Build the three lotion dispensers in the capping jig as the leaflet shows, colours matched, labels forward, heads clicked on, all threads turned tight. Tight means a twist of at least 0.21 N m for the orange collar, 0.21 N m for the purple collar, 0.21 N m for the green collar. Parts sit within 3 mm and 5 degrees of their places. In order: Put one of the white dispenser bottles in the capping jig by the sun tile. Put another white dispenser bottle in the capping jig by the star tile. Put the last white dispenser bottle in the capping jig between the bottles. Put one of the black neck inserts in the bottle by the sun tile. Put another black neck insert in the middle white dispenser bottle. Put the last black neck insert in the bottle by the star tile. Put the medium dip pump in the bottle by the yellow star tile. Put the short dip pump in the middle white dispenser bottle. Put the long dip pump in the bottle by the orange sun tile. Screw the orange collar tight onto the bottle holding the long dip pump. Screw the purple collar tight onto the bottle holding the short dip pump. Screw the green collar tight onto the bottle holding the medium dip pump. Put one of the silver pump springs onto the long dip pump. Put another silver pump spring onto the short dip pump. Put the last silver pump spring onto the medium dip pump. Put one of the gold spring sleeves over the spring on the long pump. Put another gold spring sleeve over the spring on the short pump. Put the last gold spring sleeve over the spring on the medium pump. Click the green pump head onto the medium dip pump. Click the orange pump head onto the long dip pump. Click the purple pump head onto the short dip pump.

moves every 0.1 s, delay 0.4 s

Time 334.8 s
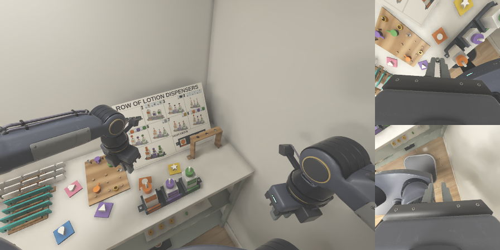C544 R557618290500600500599500517020e588558218 L448634333500600501589501454011e405549273

L504514497
hold
hold
hold
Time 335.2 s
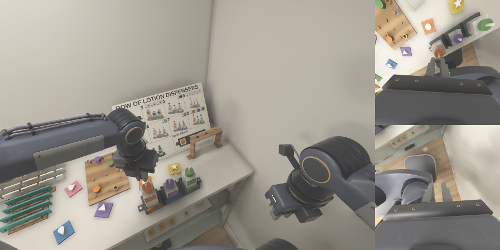C544 R557618290500600500599500517020e588558219 L463628322499600501599501485011e412544269

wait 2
L499500500
L498501500
Le497503503
L499500500
hold
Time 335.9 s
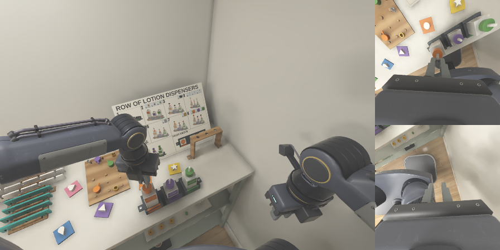C544 R557618290500600500599500517020e588558218 L465632321500600500599500487011e412545270

hold
L501500499
L501502498
L501504497
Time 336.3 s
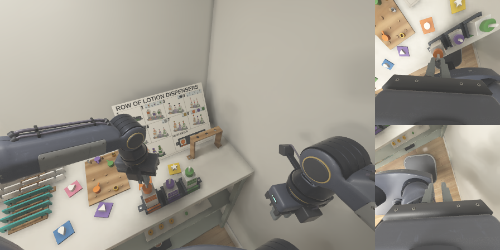C544 R557618290500600500599500517020e588558218 L464632321500600500599500487011e411545271

L500504498
L500503499
L500502500
L500503500
